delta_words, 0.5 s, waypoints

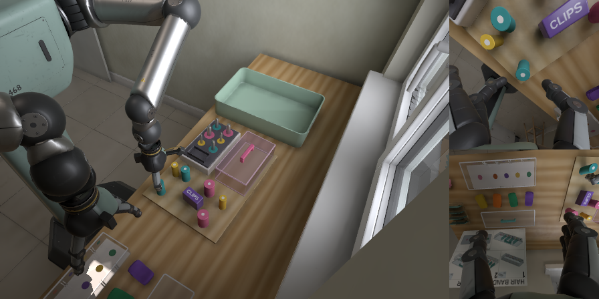R -224 587 249, 0 100 0, 47 0 88, 126, tips 0 -75 145, 23 74 147, 0 74 147, -23 74 147. L -189 809 549, -1 100 3, 20 3 -98, 61, tips 0 41 145, 23 -102 129, 0 -38 147, -23 -102 129. Base. Camera 923, 3 77 64, 100 -4 0

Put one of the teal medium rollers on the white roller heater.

R up 1 L right 1 away 1 tipaway 0 open 5t500501500i500499500m500498500r500499500 B500500500
